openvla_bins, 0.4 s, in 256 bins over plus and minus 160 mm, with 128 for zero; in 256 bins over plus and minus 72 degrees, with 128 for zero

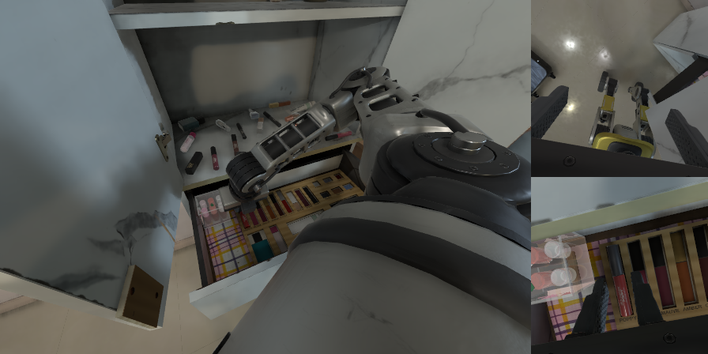R -67 84 539, -14 44 89, 92 -27 28, 27. L -371 21 40, 1 70 72, 57 -59 57, 110. Base. Head -50 45. Camera 1313, 0 -71 -71

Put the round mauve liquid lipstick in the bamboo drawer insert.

118 77 85 124 130 130 69 128 128 128 128 128 128 255 128 128 128 128 128
